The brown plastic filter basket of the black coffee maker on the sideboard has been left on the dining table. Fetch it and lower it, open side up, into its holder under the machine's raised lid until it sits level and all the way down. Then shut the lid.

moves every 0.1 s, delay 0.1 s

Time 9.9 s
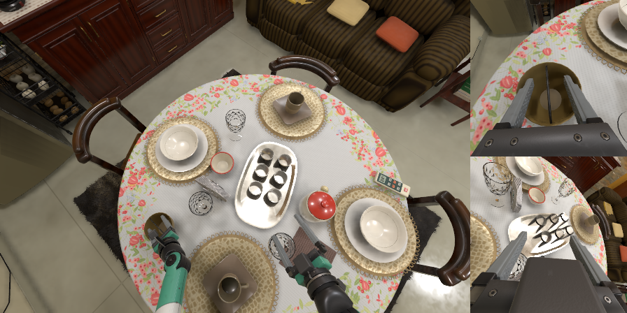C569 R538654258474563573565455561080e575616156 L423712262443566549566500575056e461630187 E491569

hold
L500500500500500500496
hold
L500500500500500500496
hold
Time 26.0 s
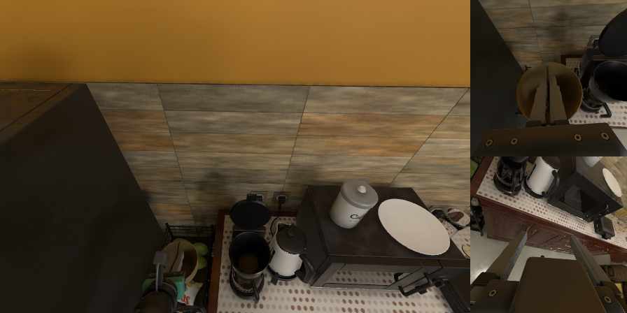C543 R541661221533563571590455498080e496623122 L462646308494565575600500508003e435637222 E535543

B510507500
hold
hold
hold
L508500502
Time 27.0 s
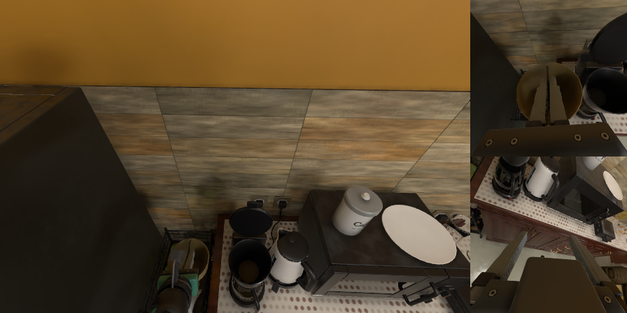C543 R541661221533563571589455498080e496623121 L474647311496565576600500506003e442636228 E535543

L563503512500505500500
L563503512499505499500
L562505512499505499500
L560508511499505499500
L550518509500504500500
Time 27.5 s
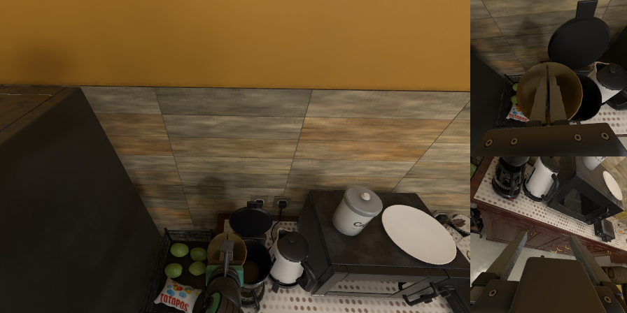C543 R541661221533563571589455498080e496623121 L498648316500566575600500500003e455632236 E535543

L537527507500503500500
L522537504
L511541502
L503544500500501499500
L500544500
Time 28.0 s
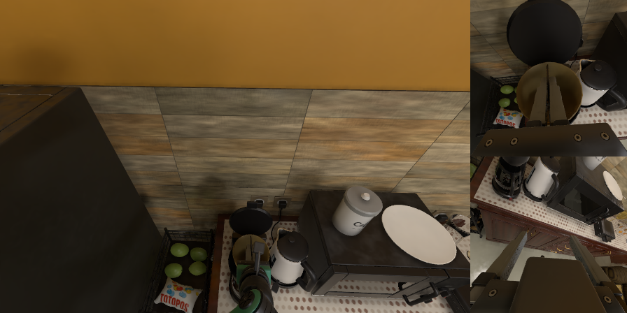C543 R541661221533563571589455498080e496623121 L513660319502566576600501497003e463628239 E535543

L499540500
L500534500
L500526499
L500520499
L500516500
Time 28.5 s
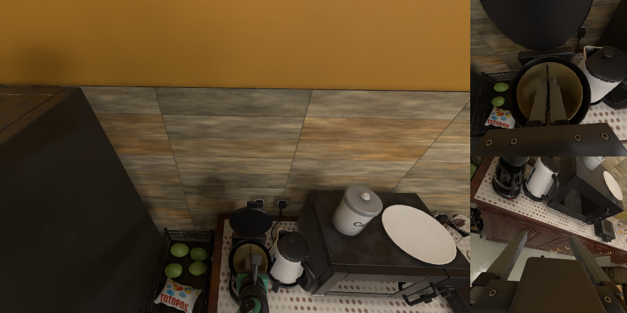C543 R541661221533563571590455498080e496623121 L514677319503565576600500496003e462628238 E535543

L500514500
L500510500
hold
L499505499
hold
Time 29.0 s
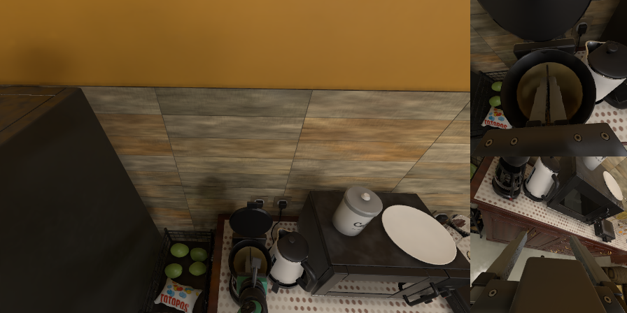C543 R541661221533563571590455498080e496623121 L514681319503565576600500496003e463628238 E535543

hold
L498507499499500501523
L498508499
L498500496
L499485492
L499472485
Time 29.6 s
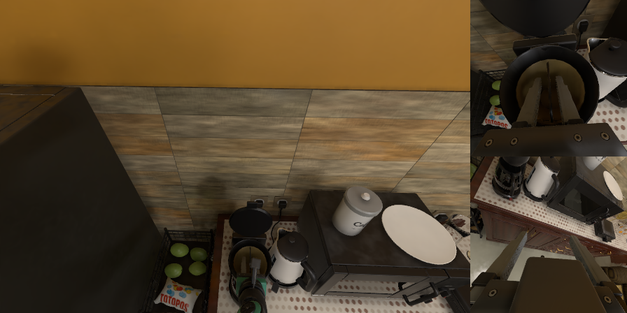C543 R541661221533563571590455498080e496623121 L513682318503566575600500496026e463628239 E535543

L499462483500500500496
L500453487
L500447494500500500496
L500442505501500500496
L500439513502500500500
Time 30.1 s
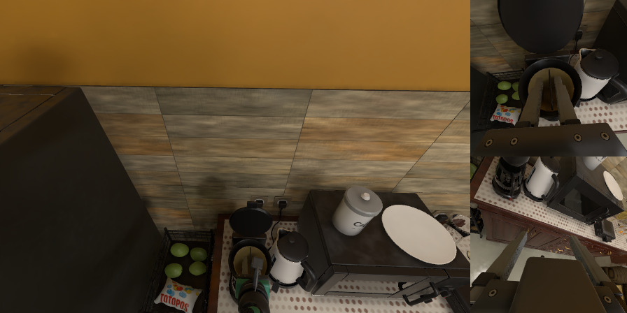C543 R541661221533563571590455498080e496623121 L513663313503566575600500495018e460630235 E535543

L501437519503499500496
L501438521
L501440520502499500496
L500444519502500500500
L500455515502500500497
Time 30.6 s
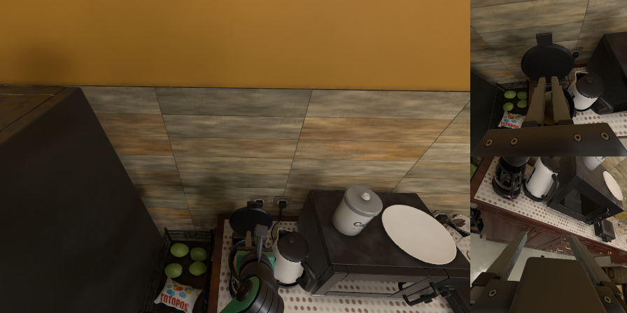C543 R541661221533563571590455498080e496623121 L513634321503564577600500496010e469623243 E535543

L500467511502500500500
L501482506501500500497
L500492503
hold
hold
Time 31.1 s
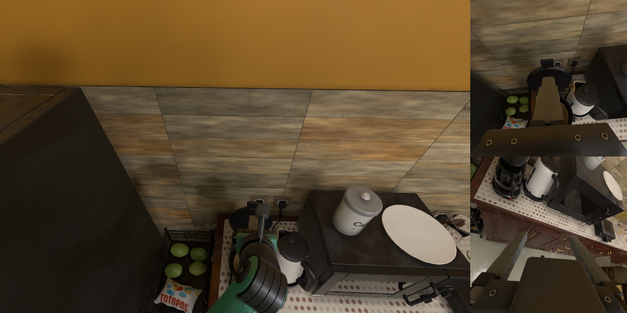C543 R541661221533563571590455498080e496623121 L513626324504563578600500495000e472620247 E535543

hold
L501498508
L502496518501500500500
L503494534
L503494543501500500500
L502500547
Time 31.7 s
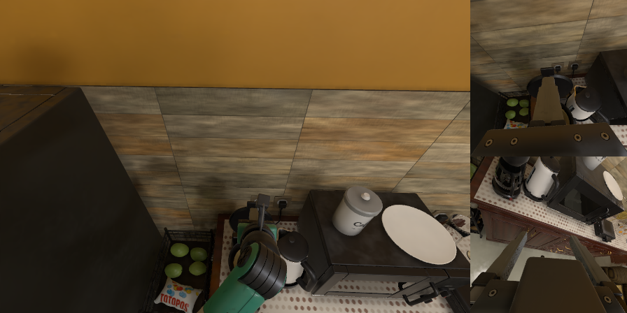C543 R541661221533563571590455498080e496623121 L514624332503562578600500496000e473618250 E535543

L502508542
L501518530
L501523514
L500521487500500500500
L499515463499500500500
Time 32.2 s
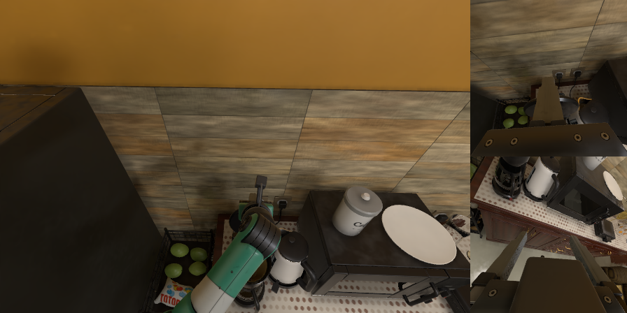C543 R541661221533563571590455498080e496623121 L514630345503562579600500496000e473612258 E535543

L498513446
L496517440497500501500
L496521442497500501500
L496526444497500500500
L497531447497500500500
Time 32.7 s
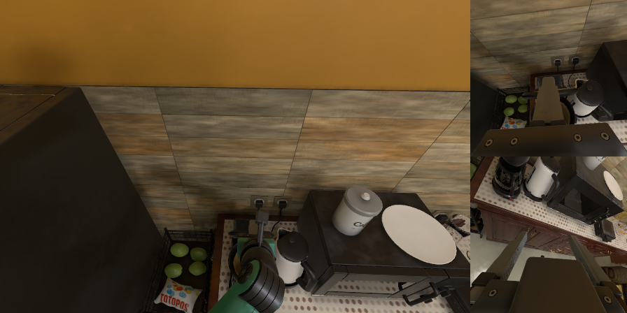C543 R541661221533563571590455498080e496623121 L514635324503563578600500496000e469622245 E535543

L497536451497500500500
L498540458497500500500
L498542465497500500500
L499540473
L499536480498500501500
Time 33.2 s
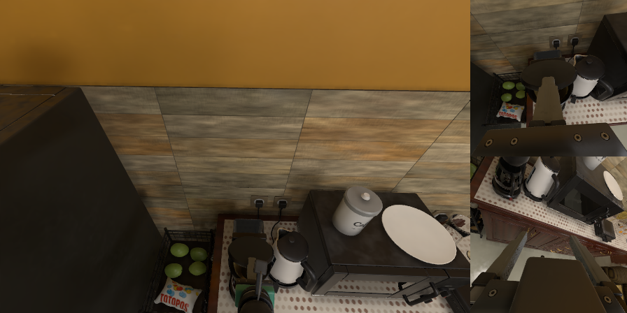C543 R541661221533563571590455498080e496623121 L513653303503566575600500496000e460631232 E535543

L499532487498500501500
L499529492498500500500
L500524495
L500519496
L500515498499500500500
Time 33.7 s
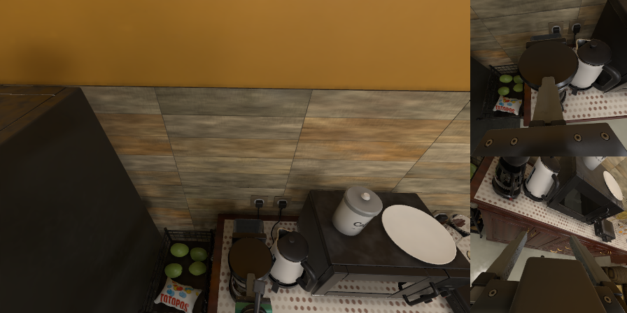C543 R541661221533563571590455498080e496623121 L513665300503567574600500496000e457632230 E535543

L500513499
L500509500
L500505499
hold
hold
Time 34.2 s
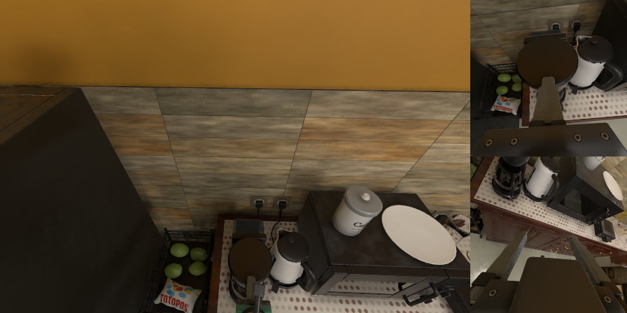C543 R541661221533563571590455498080e496623121 L513668299503567574600500496000e457633229 E535543

hold
L498501497498500501500
L497495493497500501528
L497483486
L498469481498500500540
L498463475499500500540
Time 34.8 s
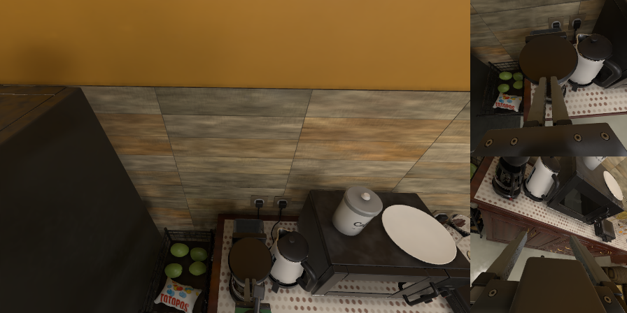C543 R541661221533563571590455498080e496623121 L512663295503569572600500496022e457633228 E535543

L498464473500500500540
L499470477500500500540
L499478483500500500529
L500487491
hold
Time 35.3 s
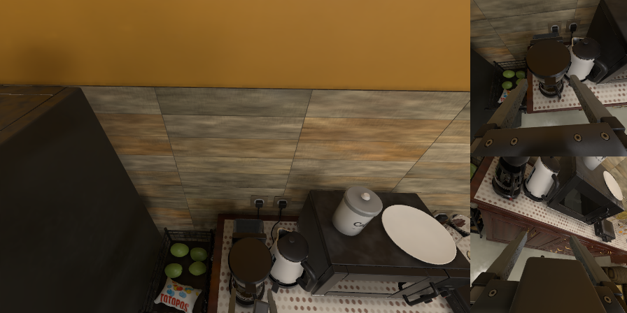C543 R541661221533563571590455498080e496623121 L512651287504569572600500495080e458633226 E535543

hold
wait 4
L500500501
hold
hold
hold
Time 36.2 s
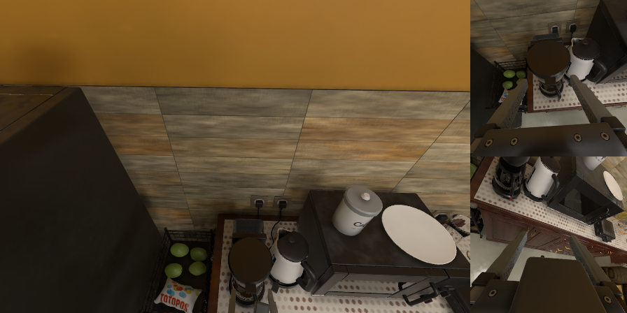C543 R541661221533563571590455498080e496623121 L512651286503569572600500495080e458632226 E535543

hold
hold
hold
hold
hold
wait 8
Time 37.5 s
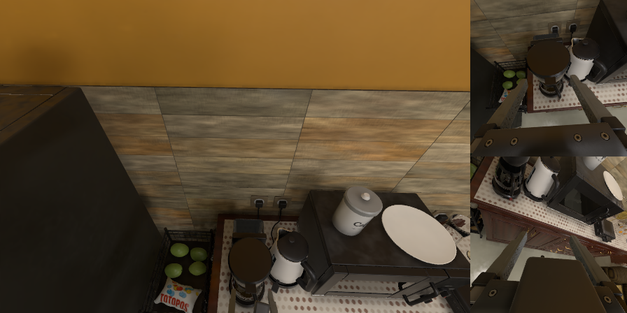C543 R541661221533563571590455498080e496623121 L512651286503569572600500495080e458632226 E535543

done
